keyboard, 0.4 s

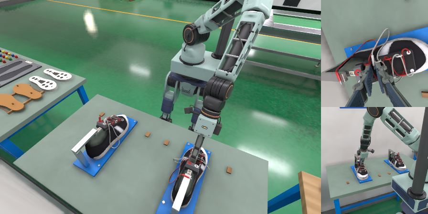R 137 566 295, -22 89 -40, 41 46 79, 12. Base. Camera 698, 1 71 71, 100 -2 0

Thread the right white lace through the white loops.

> d2 r7 w3 x1
